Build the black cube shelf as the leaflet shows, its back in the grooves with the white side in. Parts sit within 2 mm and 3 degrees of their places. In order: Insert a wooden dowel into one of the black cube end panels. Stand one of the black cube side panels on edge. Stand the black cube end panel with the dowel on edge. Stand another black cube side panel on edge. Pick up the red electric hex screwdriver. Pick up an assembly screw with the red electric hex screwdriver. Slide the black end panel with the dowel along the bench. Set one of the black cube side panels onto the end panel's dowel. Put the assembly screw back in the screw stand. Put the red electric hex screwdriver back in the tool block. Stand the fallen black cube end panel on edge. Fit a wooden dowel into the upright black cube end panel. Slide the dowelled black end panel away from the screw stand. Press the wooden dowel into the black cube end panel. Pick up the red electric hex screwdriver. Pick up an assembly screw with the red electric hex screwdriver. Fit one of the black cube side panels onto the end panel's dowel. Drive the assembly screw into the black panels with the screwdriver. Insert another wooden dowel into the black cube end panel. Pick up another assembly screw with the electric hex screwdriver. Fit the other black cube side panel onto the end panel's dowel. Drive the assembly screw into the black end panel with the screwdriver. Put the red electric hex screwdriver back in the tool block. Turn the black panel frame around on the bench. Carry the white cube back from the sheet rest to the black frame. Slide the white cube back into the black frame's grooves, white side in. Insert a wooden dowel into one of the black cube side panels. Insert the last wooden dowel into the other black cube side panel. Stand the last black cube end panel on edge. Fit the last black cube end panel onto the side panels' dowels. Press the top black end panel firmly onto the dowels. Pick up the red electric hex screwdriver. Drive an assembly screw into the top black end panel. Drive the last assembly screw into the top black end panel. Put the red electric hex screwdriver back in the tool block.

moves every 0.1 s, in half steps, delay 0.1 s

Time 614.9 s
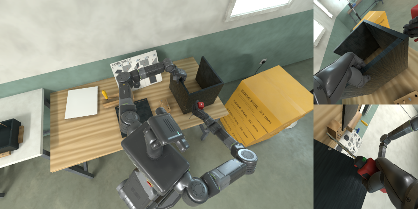C560 R569762405503503600401485504000t517539619i520553622m505544619r488546619l472561610e609720293 L542755449500600500403500474009t513469624i520445625m502446625r488448621l471449609e446714418

R461488507504482483500
R474492507503488487500
R481494511501492493500
R487494513
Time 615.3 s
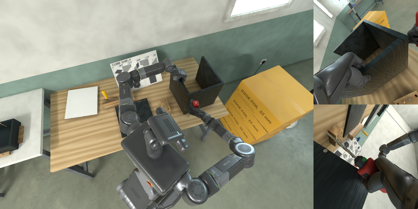C560 R560761406490500599401498490000t517539619i520553622m505544619r488546619l472561610e607715299 L542755449500600500403500474009t513469624i520445625m502446625r488448621l471449609e446714418

R489496514498498499500
R492496509
R497496503
Lt504453473r500504498
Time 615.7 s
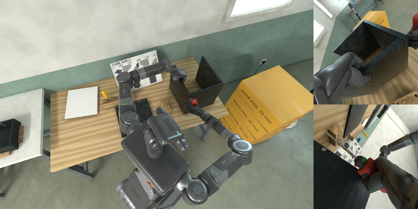C560 R558761410487500599401500487000t517539619i520553622m505544619r488546619l472561610e605714303 L542755449500600500403500474009t513469624i520445625m502446624r488448621l471449609e446714418

hold
Rt500527487l501496499
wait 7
R498496499 L502496494
L502496491
R499496502 L504496488500502500500
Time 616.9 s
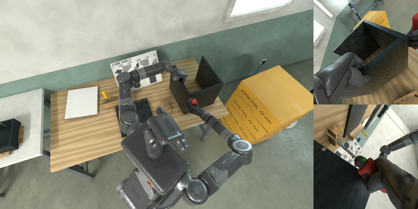C560 R558760410487500599401500487000t517539619i520553622m505544619r488546619l472560609e605714303 L542755449500600500403500474009t512469624i520445625m502446625r487448621l471449609e446714418

R499496502 L506496487
R499496504 L507496485
R498496506 L508496483
L508496483
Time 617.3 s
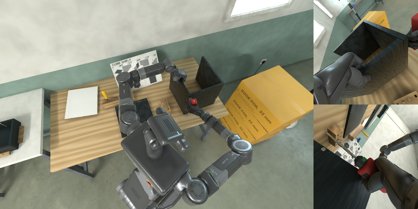C560 R558761410487500599401500487000t517539619i520551621m505543619r488546619l472560609e605714303 L542755448500600500403500474009t512469624i520445625m502446625r487448621l471449609e445714418

R498496509i499482492 L508496481
R498496512 L509496479
R499496514i499483493 L512496479
R499496514t503528486r500500501 L513496477
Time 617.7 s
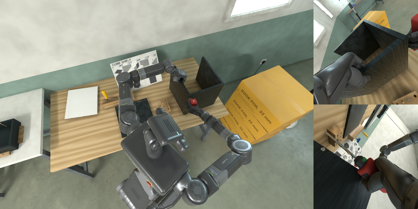C560 R557761410487500599401500487000t517539619i520549620m505543619r488546619l472560609e605714303 L542755447500600500404500474009t511469624i520445625m502446625r487447621l471449609e445714418

R497496516 L512496476t511453473r501506497l502501500
hold
Ri499485495r500502501
hold
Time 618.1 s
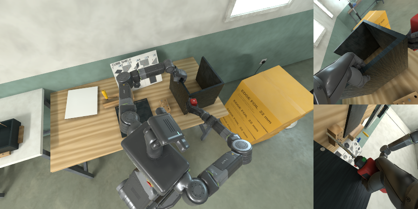C560 R558761410487500599401500487000t518538619i520548619m505543619r488546620l472560609e605714303 L542755448500600501404500473009t511469624i520445625m502446625r487448621l472449609e445714418

R496496512
Rr500501500
hold
Rt503529485r500499500
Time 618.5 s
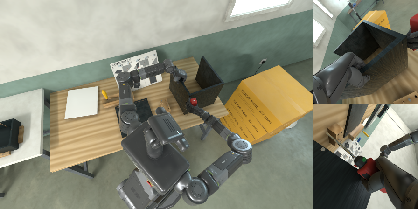C560 R558761410488500599401500488000t518538619i520548619m505543619r488546620l472560609e605714303 L542755448500600501404500473009t511469624i520445625m502446625r487448621l472449609e445714418

hold
hold
hold
Rr500501500
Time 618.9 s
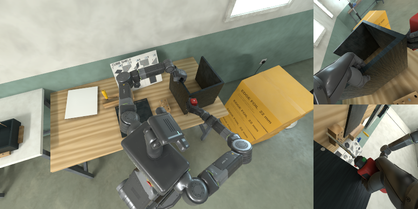C560 R558761411488501599401500488000t518538619i520548619m505543619r488546620l472560609e605714304 L542755448500600501404500473009t512469624i520445625m502446625r487448621l472449609e445714418

hold
hold
Rr500499499
hold
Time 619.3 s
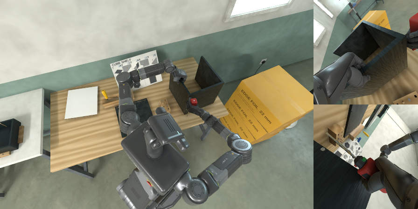C560 R558761411488501599401500488000t518538619i520548619m505543619r488546619l472560609e605714304 L542755448500600501404500473009t512469624i520445625m502446625r487448621l472449609e445714418

hold
hold
hold
hold
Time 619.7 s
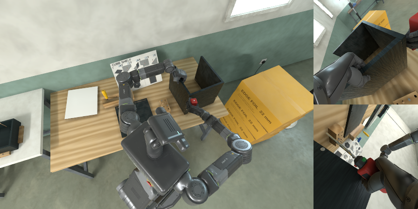C560 R558761411488501599401500488000t518538619i520548619m505543619r488546619l472560609e605714304 L542755448500600501404500473009t512469624i520445625m502446625r487448621l472449609e445714418

hold
L513496474
hold
hold
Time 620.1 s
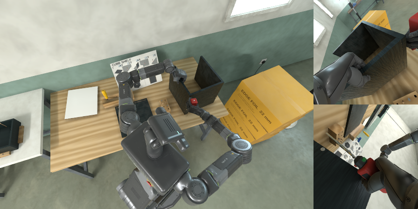C560 R558761411488501599401500488000t518538619i520548619m505543619r488546619l472560609e605714304 L542755448499600501404500473009t512469624i520445625m502447625r487448621l472450609e445714418

hold
hold
hold
hold
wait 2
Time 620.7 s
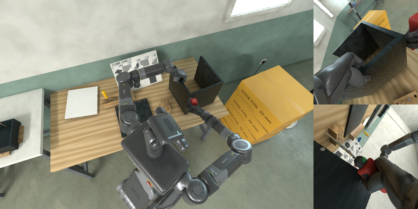C560 R558761411488501599401500488000t518538619i520547619m505543619r488546619l472560609e604714304 L542755448499600501404500473009t512469624i520445625m502447624r487449621l473450609e445714418

hold
hold
hold
hold
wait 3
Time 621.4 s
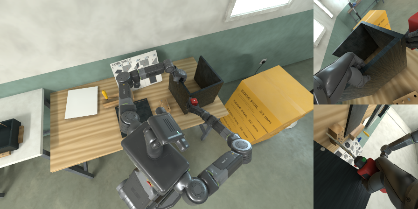C560 R558761411488501599401500488000t518538619i520547619m505543619r488546619l472560609e605714304 L542755447499600501404500473009t512469624i520445625m502447624r487449621l473450609e445714418

hold
hold
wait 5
R489496504 L511496480
R490496502 L508496483
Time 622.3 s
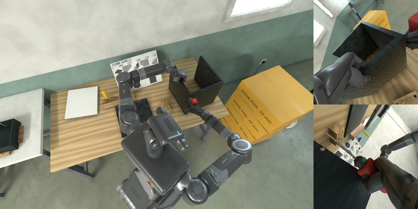C560 R559761411488501599401500488000t518537619i520547619m505543619r488546619l472560609e605714304 L542755447499600501404500473009t512469624i520445625m502447624r487449621l473450609e445714418

R491496498 L507496488
R492496494 L506496492
R496494489 L504496495
R500494487 L501496498
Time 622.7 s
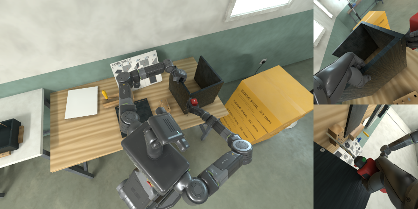C560 R558761410488500599401500488000t518538619i520549621m505543619r488546619l472560609e605714303 L542755448500600500403500474009t513469624i520445625m502447624r487449621l473450609e445714418

R504496483t502528486i499482492 L501496498
R506498479 L502496501
R507496482i499479490r500500501
hold
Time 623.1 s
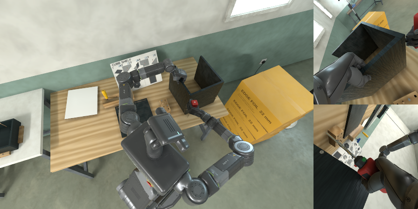C560 R559761407488500599401500488000t518539619i520552622m505543619r488546619l472560609e606714301 L542755448500600499403500475009t515469624i520445625m502447624r487449620l473450609e446714418

hold
R498498499
hold
Rt502527487i499479489 Lt506453473r501504499
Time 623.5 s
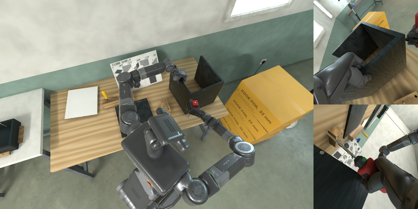C560 R559761407488500599401500488000t518539619i520552622m505543619r488547620l472560609e607714300 L543755448500600499403500475009t515469624i520445625m502447624r487449620l473450609e446714418

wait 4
Lr501505498
R505496497499502502500t501526488i499479490
R517500495497508507500
R531502497495516516500
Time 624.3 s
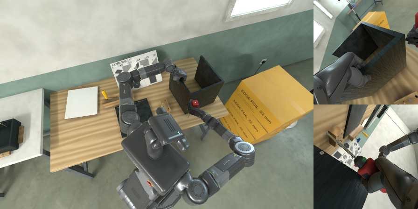C560 R560761407488500599401499488000t518538619i520551622m505543619r488547620l472560609e607714300 L543755449500600500403500475009t514469624i520444626m502447624r488449621l473450609e446714418

R545506495492524522500 L498498496500498500500
R553506494491528527500
R556506494491528527500i499478488l501498500 Lt505454474
R559506496490530528500
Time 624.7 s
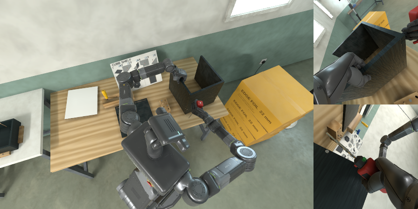C560 R569762407503504600401484504000t518538619i520551622m505543619r488547620l472560609e608718296 L543755449500600500403500474009t514469624i520444626m502447624r488449621l473450609e446714418

R559506496489530527500
R556508494489530527500 L497496495499498502500
R555508493491530527500
R550512489491530527500
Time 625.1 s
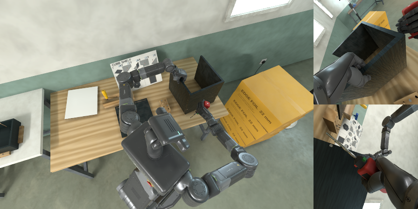C560 R581765406521513597409468524000t518538619i520550621m505543619r488547620l472560610e610724289 L543755449500600499404500473009t514469624i520444626m502447624r488449621l473450609e446714418

R550514486490530528500
R547516484490530528500
R542518483491528527500 L498498496500498500500
R538522479491528527500t500526489i499478488r500499499
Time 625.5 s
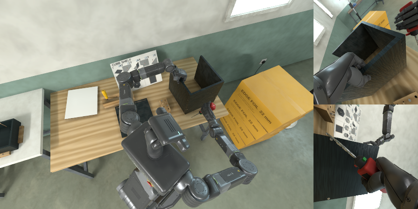C560 R590768405535523591421455542000t518538619i520550621m505543619r488547620l472560610e610731283 L542755448500600499404500473009t514469624i520444626m502447624r488449621l473450609e445714418

R537524476490530528500
R534526474490530528500 Lt505454474r501506497
R533526472490530528500t501526488r501498499l501497499
R531528471490530528500 L498496496502498501500
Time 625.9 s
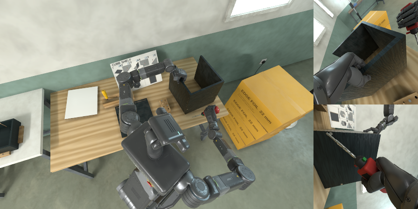C560 R599775400547537580442445560000t518538619i520550621m505543619r488546619l472560610e608739277 L543755449500600499404500473009t514469624i520445626m502447624r488449621l473450609e445714418

R527528473490530528500
R525528472491528527500
R519528469491528527500
R515528469490530528500 L498496496499498502500
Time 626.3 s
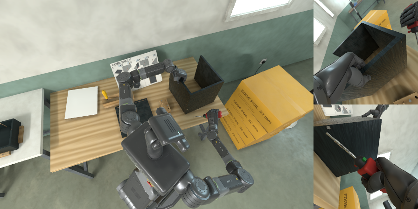C560 R605781395553551567466440572000t518538619i520550621m505543619r489546619l473560609e607742273 L543755449500600500404500472009t514469624i520445625m502447624r488449621l473450609e445714418

R509528469490530528500
R504530470490530528500
R500530469490530528500 L498498496500498500500
R494530467490530528500t501526489i499477487l500499500
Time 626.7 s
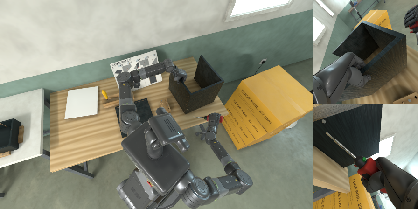C560 R607788389555565553492441580000t518538619i520550621m505543619r489546619l473560609e606744272 L543755449500600500404500471009t514469624i520445625m502447624r488449621l473450609e446714418

R493530464489528527500
R492530465490528528500
R491528467490530528500e491510505
R484528469490530528500e488512508 L498496496500498500500
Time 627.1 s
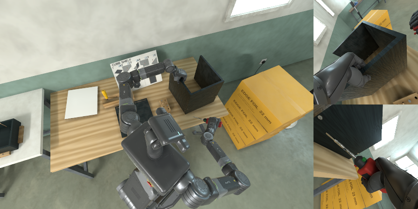C560 R606795383551576540515447583000t518538619i520550621m505543619r489546619l472560609e604747271 L543755449500600500404500471009t514469624i520445625m502447624r487449621l473450609e445714418

R480524471490530528500e487512510
R475524470490528528500e485518509
R471522472491528527500e486518511 Lt504454474r501507497
R469518475491530527500 L498496496499498502500
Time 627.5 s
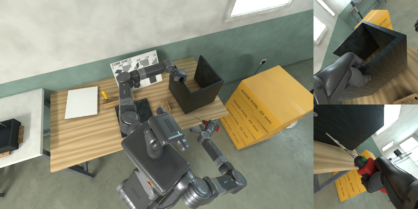C560 R601802376541588524543458580000t518538619i520550621m505543619r489546619l472560609e602750273 L543755449500600500405500470009t514469624i520445625m502447624r487449621l473450609e445714418

R465518477490530528500
R462516477490530528500 L498498496500498500500
R458514476490528528500
R456514478489528527500 L497496495500498500500
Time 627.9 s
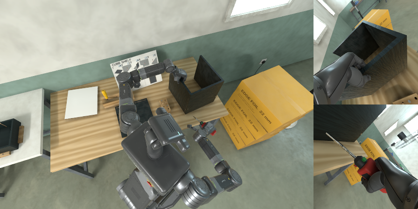C560 R594806371527596511565473571000t518538619i520550621m505543619r489546619l472560609e598754275 L543755449500600500405500469009t513469624i520445625m502447624r487449621l473450609e445714418

R455512479490530528500i499476486r500499500l501498500
R454514481490530528500e472518521
R454514484491530527500e472516521
R456512498492524522500e472514529 L498498496500498500500
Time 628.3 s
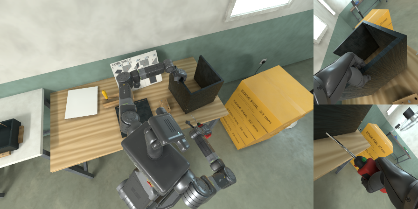C560 R585810367510599501581491558000t518538619i520549620m505543619r489546619l472561610e593759278 L542755448500600500405500469009t513469624i520445625m502447624r487449621l473450609e445714418

R461506520494516513500e470510540
R468500536497506507500 Lr502508496
R477496541499502502500
R484496533
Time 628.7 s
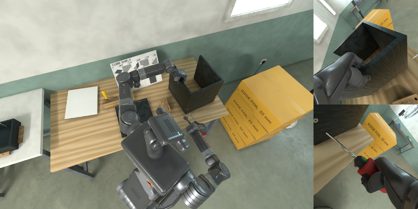C560 R577812371501600497586501550000t518538619i520549620m505543619r489546620l472561610e587761285 L542755448501600500405501468009t513469624i520445625m502447624r488449621l472450609e445714418

R488494524
R493494515
hold
hold
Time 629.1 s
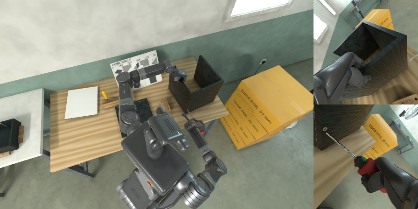C560 R575811376501600497587500550000t518538619i520549620m505543619r489546620l472561610e584761291 L543755449501600500405500468009t513469624i520445625m502447624r488449621l473450609e445714418

R500496497502500501500
hold
hold
Rt501525489l501497499
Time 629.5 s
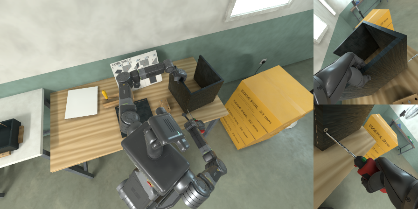C560 R575811376501600497587501550000t518538619i520549620m505543619r489546620l472561610e584761291 L543755449501600500405500468009t513469624i520445625m502447624r488449621l473450609e445714418

Ll501500499
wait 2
R503496500501498498500
R506494505501496498500
R509494508501496498500
R509494508500496500500
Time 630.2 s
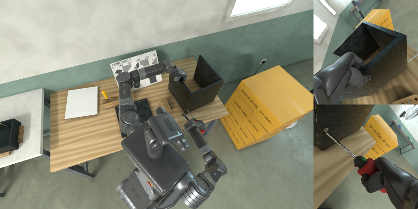C560 R576812377501600498586500551000t518538619i520549620m505543619r489546620l473560609e584760291 L543755449501600500405501468009t513469624i520445625m502447624r488449621l473449608e445714418

hold
R503494500
Rt501525490r500498499l500499500
hold
R500496497
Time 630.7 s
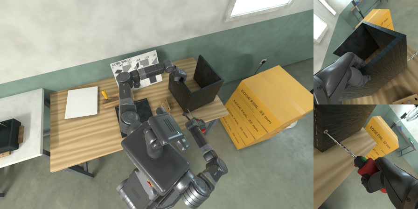C560 R577811378502600498585500553000t518538620i520549620m505543619r488546619l472561609e584760291 L543755449501600500405501468009t513469624i520445625m502447624r488449621l473449608e445714418

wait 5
Rr500499500
R500496500501498498500
R502496501
R502496504500496500500r500500499
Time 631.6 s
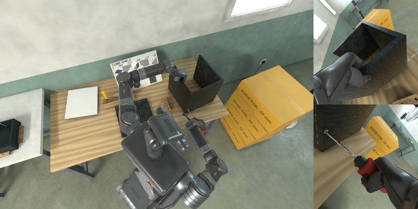C560 R577811378502600498585499553000t518538620i520549620m505543619r488546620l472561609e584760291 L543755449501600500405501468009t513469624i520444626m502447624r488449621l473449608e445714418

R502494504
R499494504
Rr500498499 L499500494
R496496502
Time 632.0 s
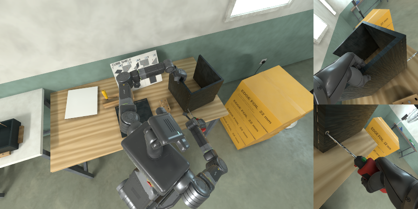C560 R577811379502600497584500554000t518538620i520549620m505543619r488546619l472561609e584759292 L543755449501600500405501468009t513469624i520444626m502447624r488449621l473449608e445714418

R496496502
R495496503
R496494505 L499502492499500502500
R495494506 L499502492
R494494508
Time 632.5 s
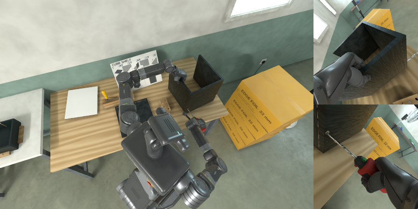C560 R577811380502600498584500554000t517538620i520549620m505543619r488546619l472561609e584759293 L542755449500600500405500468009t513469624i520445625m502447624r488449621l473449608e445714418

R492494507 L500504490
R491492508500500500500
R491492508
R491492511 L501504486
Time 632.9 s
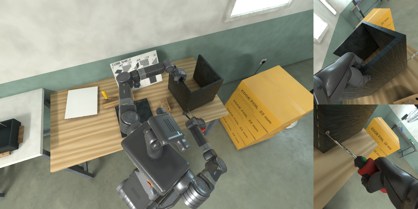C560 R577812381501600498584500554000t517538620i520549620m505543619r488546619l472561609e583759293 L542755450500600500405500467009t513469624i520445625m502447624r488449621l473449608e445714418

R491492511 L501506486
R488492511 L503506484
R488492511
hold
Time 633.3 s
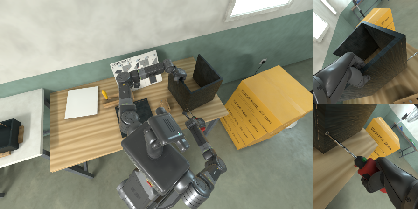C560 R577812381501600499584500554000t517538620i520549620m505543619r488546619l472561609e583759293 L542755450500600501406501467009t512469624i520445625m502447624r488449621l473449608e445714418

Rr501500500
hold
hold
hold
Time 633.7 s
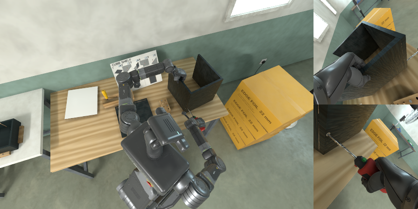C560 R577812382504600500584497553000t517538620i520550620m505543619r489546619l472561609e583760294 L542755450500600500406500467009t512469624i520445625m502447624r488449621l473449608e445714418

hold
hold
hold
hold
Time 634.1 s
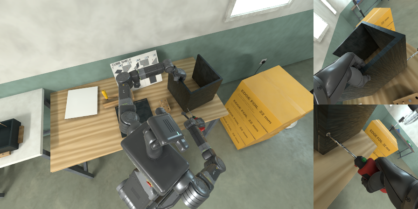C560 R576811382505600500584496553000t517538620i520550620m505543619r489546619l472561609e582760294 L541755450500600500406500467009t512469624i520445625m502447624r488449621l473449608e445714418

hold
L508506483
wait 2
R492494507t502524490l502498500
R491494508
R490492510r499500500
R488492511 Lt509453473r501505498
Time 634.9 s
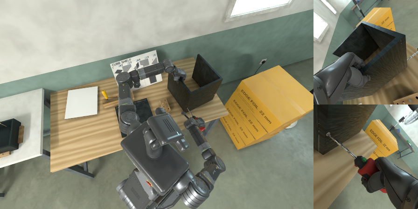C560 R576812382505600500584496553000t517538619i520550620m505543619r489546619l472561610e582760294 L541755450500600501406500467009t512469624i520445625m502447624r488449621l473449608e445714418

R487492513
R487492513
Rt503529485i499483494r501498500l501496499
hold
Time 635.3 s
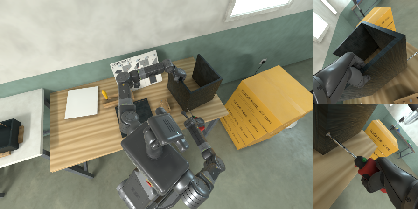C560 R576812383504600501584496553000t517538619i520550620m505543619r488547619l472561610e582760295 L541755450500600501406500467009t513469624i520445625m502447624r488449621l473449608e445714418

hold
Ri499479490
hold
hold
hold
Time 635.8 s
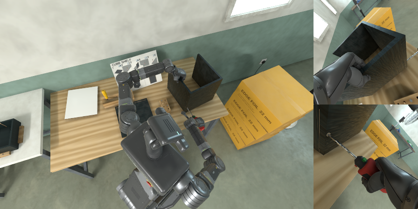C560 R576812383504600501584496554000t517539619i520552622m505543619r488546620l471561609e582760295 L541755450500600501406500467009t513469624i520445625m502447624r488449621l473449608e445714418

hold
hold
hold
hold
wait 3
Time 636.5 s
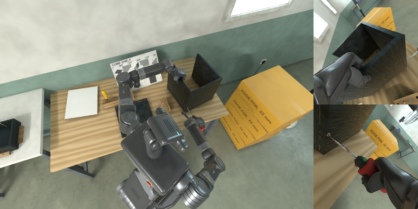C560 R576812383504600501584496553000t517539619i519552622m505543619r488546620l471561609e582760295 L541755450500600501406500467009t513469624i520445625m502447624r488449621l473449608e445714418

hold
hold
R491492505
R493492499 L509506479
R495492496e505490509 L508504478
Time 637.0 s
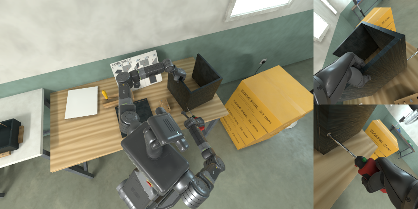C560 R576812383504600501584496554000t517539619i519553622m505543619r488546620l471560609e582760295 L541755451500600501406500467009t513469624i520445625m502447624r488449621l473449608e445714418

R495492493
R498492490
R498494490 L508500483
R499496492498500499500
